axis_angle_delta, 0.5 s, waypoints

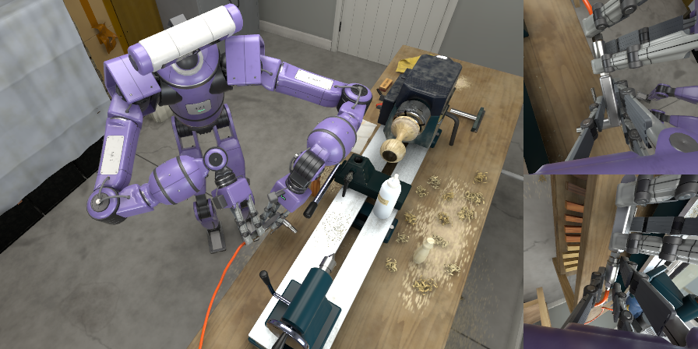R 568 49 113, 70 17 -69, 51 56 65, 20. L 532 130 91, 2 -46 -89, -85 -48 23, 22. Camera 1079 -7 1050, -60 13 -79, 28 96 -6

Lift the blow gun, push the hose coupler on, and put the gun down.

right position: -1.2 1.6 -0.5; rotation: 0.48 0.42 0.77 1.4; gripper: 0.0
left position: 0.2 -0.6 0.3; rotation: -0.83 -0.55 -0.05 1.1; gripper: 0.0
